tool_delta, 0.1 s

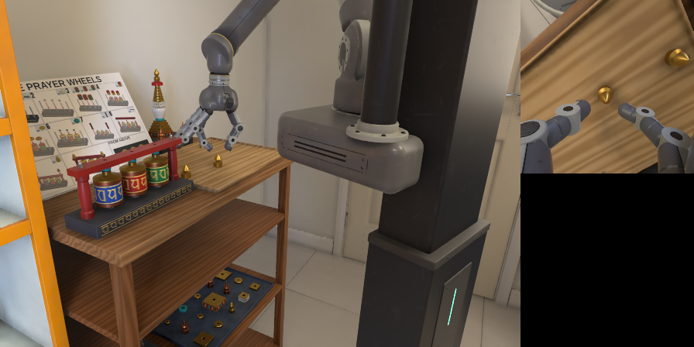R -123 320 1141, -5 100 -2, -93 -5 -36, 35, tips 0 -34 175, 30 122 159, 0 25 177, -30 123 159. Base. Camera 396, 1 34 94, 100 -2 0

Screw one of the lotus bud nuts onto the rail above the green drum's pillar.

R500500500500500500501t500502500i500503498m500503500r500502498
